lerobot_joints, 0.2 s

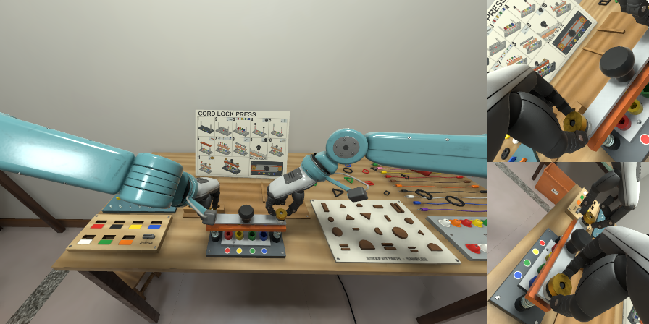R joints 118 45 -107 109 118 -49 -34, 469 -99 141, 0 -1 -100, 4 100 -1, 12, tips 12 27 124, 16 64 124, 7 44 67. L joints 132 33 -119 130 62 -59 90, 470 85 141, -1 0 -100, -96 29 0, 12, tips 16 -28 124, 15 -65 125, 6 -44 66. Torso joints 208. Base. Head 0 35. Camera 199 0 497, 81 0 -58, 0 -100 0
{"right_j1.pos": 117.6, "right_j2.pos": 44.6, "right_j3.pos": -106.6, "right_j4.pos": 109.1, "right_j5.pos": 117.8, "right_j6.pos": -48.9, "right_j7.pos": -34.1, "right_grip.pos": 12, "right_thumb_x.pos": 12.1, "right_thumb_y.pos": 27.2, "right_thumb_z.pos": 123.7, "right_index_x.pos": 15.5, "right_index_y.pos": 63.8, "right_index_z.pos": 124.0, "right_middle_x.pos": 6.9, "right_middle_y.pos": 43.9, "right_middle_z.pos": 66.8, "left_j1.pos": 132.1, "left_j2.pos": 33.4, "left_j3.pos": -118.9, "left_j4.pos": 129.7, "left_j5.pos": 61.7, "left_j6.pos": -59.4, "left_j7.pos": 90.0, "left_grip.pos": 12, "left_thumb_x.pos": 15.8, "left_thumb_y.pos": -27.8, "left_thumb_z.pos": 123.9, "left_index_x.pos": 15.2, "left_index_y.pos": -65.0, "left_index_z.pos": 124.5, "left_middle_x.pos": 6.5, "left_middle_y.pos": -43.9, "left_middle_z.pos": 66.3, "t1.pos": 207.5, "forward.pos": 0.0, "left.pos": 0.0, "turn_left.pos": 0.0, "pan.pos": -0.1, "tilt.pos": 35.5}

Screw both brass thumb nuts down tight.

{"right_j1.pos": 127.5, "right_j2.pos": 45.3, "right_j3.pos": -117.8, "right_j4.pos": 118.2, "right_j5.pos": 101.9, "right_j6.pos": -36.9, "right_j7.pos": -1.0, "right_grip.pos": 0, "right_thumb_x.pos": 17.4, "right_thumb_y.pos": 49.9, "right_thumb_z.pos": 116.6, "right_index_x.pos": 18.2, "right_index_y.pos": 46.2, "right_index_z.pos": 118.0, "right_middle_x.pos": 6.9, "right_middle_y.pos": 43.9, "right_middle_z.pos": 63.8, "left_j1.pos": 132.4, "left_j2.pos": 38.5, "left_j3.pos": -121.0, "left_j4.pos": 127.3, "left_j5.pos": 66.9, "left_j6.pos": -45.0, "left_j7.pos": 64.3, "left_grip.pos": 0, "left_thumb_x.pos": 16.8, "left_thumb_y.pos": -47.8, "left_thumb_z.pos": 117.9, "left_index_x.pos": 18.2, "left_index_y.pos": -47.0, "left_index_z.pos": 118.5, "left_middle_x.pos": 6.5, "left_middle_y.pos": -43.9, "left_middle_z.pos": 63.3, "t1.pos": 207.8, "forward.pos": 0.0, "left.pos": 0.1, "turn_left.pos": 0.0, "pan.pos": -0.1, "tilt.pos": 35.7}
